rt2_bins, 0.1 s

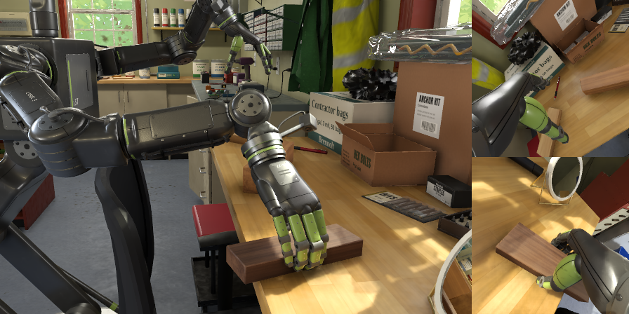R 609 -525 902, 7 4 -100, 45 -89 0, 60, tips 16 11 125, 20 86 126, 4 86 125, -13 85 121, -28 85 109. L 551 102 1140, 0 0 -100, -100 0 0, 96, tips 15 12 123, 21 -106 124, 4 -106 125, -13 -107 122, -28 -104 102. Camera 508 -1079 1192, 1 97 -26, 100 -1 1

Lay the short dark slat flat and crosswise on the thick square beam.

0 128 131 136 128 128 126 134 128 128 128 128 128 128 128 128 128 128 128 128 128 128 128 128 128 128 128 128 128 0 128 128 128 128 128 128 128 128 128 128 128 128 128 128 128
